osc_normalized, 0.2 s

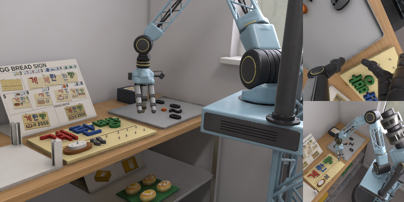R 612 -51 83, 1 1 -100, -72 69 0, 47, tips 0 -36 176, 30 124 157, 0 34 179, -30 125 157. Camera -266 1140 490, 55 -80 -25, -82 -58 3

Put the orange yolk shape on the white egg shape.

[0.033, -0.338, 0.004, -0.006, 0.006, -0.123, 0.39, 0.000, 0.000, 0.000, 0.000, 0.000, 0.000, 0.000, 0.000, 0.000, 0.000, 0.000, 0.000]
